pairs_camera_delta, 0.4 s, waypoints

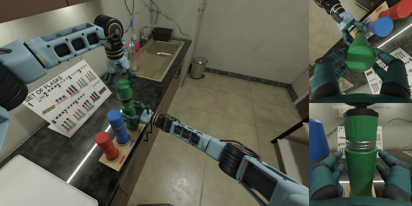R -135 40 673, -92 -29 27, 39 -68 62, 80, tips 19 -48 131, 19 48 131, -19 48 131, -19 -48 131. L -140 -79 549, 0 68 74, -89 34 -31, 53, tips 19 34 131, 19 -35 131, -19 -34 131, -19 33 131. Base. Camera 1543, 0 -68 -74

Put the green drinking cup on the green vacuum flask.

R: position x=-1 y=-1 z=+1 rotation rx=-0.6 ry=+0.0 rz=+0.0 grip=-16 thumb thumb_x=+0 thumb_y=+9 thumb_z=+0 index index_x=+0 index_y=-9 index_z=+0 middle middle_x=+0 middle_y=-10 middle_z=+0 ring ring_x=+0 ring_y=+7 ring_z=+0 | L: position x=+0 y=+23 z=+25 rotation rx=-0.1 ry=-3.9 rz=-3.6 grip=-15 thumb thumb_x=+0 thumb_y=-15 thumb_z=-3 index index_x=+0 index_y=+24 index_z=-5 middle middle_x=+0 middle_y=+24 middle_z=-6 ring ring_x=+0 ring_y=-23 ring_z=-6 | base forward=+0 left=+0 turn_left=+0.0
